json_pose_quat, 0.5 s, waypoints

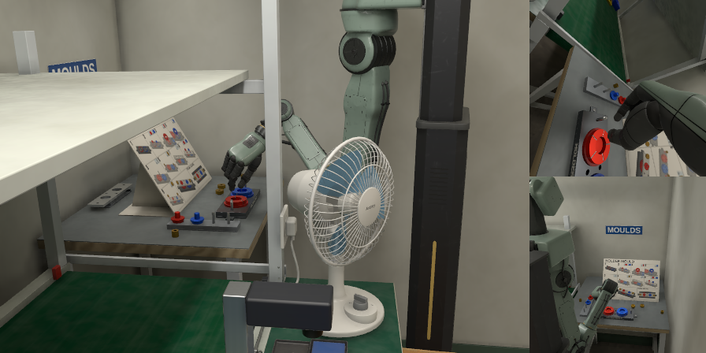R 472 -19 896, 39 -8 -92, 35 93 7, 9, tips 19 36 148, 21 76 150, 8 52 88, -13 49 79. Base. Camera -149 1437 1371, 33 -90 -27, -94 -33 -3
{"arm": {"position": [0.472, -0.019, 0.896], "rotation": [0.206, 0.184, 0.961, -0.001], "gripper": 0.009, "thumb": [0.019, 0.036, 0.148], "index": [0.021, 0.076, 0.150], "middle": [0.008, 0.052, 0.088], "ring": [-0.013, 0.049, 0.079]}, "base": [0.000, 0.000, 0.000]}

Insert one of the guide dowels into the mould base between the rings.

{"arm": {"position": [0.453, 0.094, 0.879], "rotation": [0.121, 0.205, 0.971, 0.021], "thumb": [0.020, 0.037, 0.149], "index": [0.021, 0.075, 0.150], "middle": [0.008, 0.052, 0.089], "ring": [-0.013, 0.048, 0.079]}}
